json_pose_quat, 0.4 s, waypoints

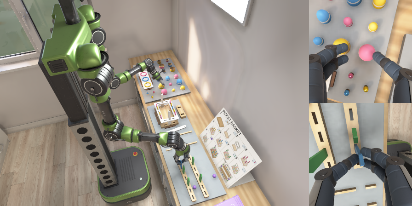R 431 -384 867, -12 -11 -99, -99 1 12, 1, tips 0 -10 145, 12 8 146, -12 8 147. L 530 366 904, 45 18 -87, 16 -98 -12, 43, tips 0 31 145, 12 -30 146, -12 -29 146. Base. Camera 178 -983 2070, 13 69 -71, 96 -26 -7
{"right": {"position": [0.431, -0.384, 0.867], "rotation": [0.082, 0.703, -0.706, -0.005], "gripper": 0.001, "thumb": [0.000, -0.010, 0.145], "index": [0.012, 0.008, 0.146], "middle": [-0.012, 0.008, 0.147]}, "left": {"position": [0.530, 0.366, 0.904], "rotation": [0.080, -0.966, -0.062, -0.237], "gripper": 0.043, "thumb": [0.000, 0.031, 0.145], "index": [0.012, -0.030, 0.146], "middle": [-0.012, -0.029, 0.146]}, "base": [0.000, 0.000, 0.000]}

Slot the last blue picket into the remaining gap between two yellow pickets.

{"right": {"position": [0.458, -0.359, 1.021], "rotation": [-0.061, 0.722, -0.669, 0.166], "gripper": 0.000, "thumb": [0.000, 0.000, 0.141], "index": [0.012, 0.000, 0.143], "middle": [-0.012, 0.000, 0.143]}, "left": {"gripper": 0.044}}
